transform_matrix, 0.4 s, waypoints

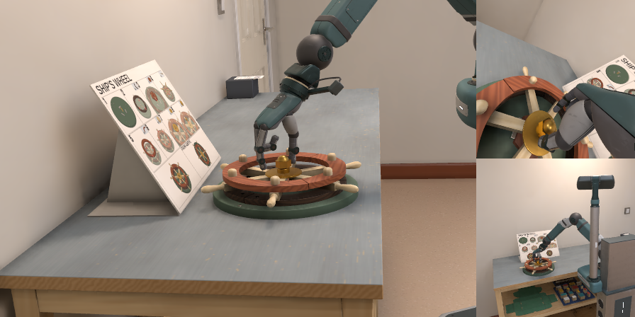R 550 413 75, 0 0 -100, 78 63 0, 35, tips 14 10 125, 15 78 126, 7 43 74. Base. Camera 341 1669 417, 22 -94 -25, -98 -21 -7
matrix: -0.627 0.779 0.001 0.550 0.779 0.627 -0.001 0.413 -0.001 0.000 -1.000 0.075; gripper: 0.035; thumb: 0.014 0.010 0.125; index: 0.015 0.078 0.126; middle: 0.007 0.043 0.074
base: 0.000 0.000 0.000

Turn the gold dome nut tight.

matrix: -0.626 0.780 -0.001 0.538 0.780 0.626 0.000 0.406 0.000 -0.001 -1.000 0.074; gripper: 0.029; thumb: 0.015 0.016 0.124
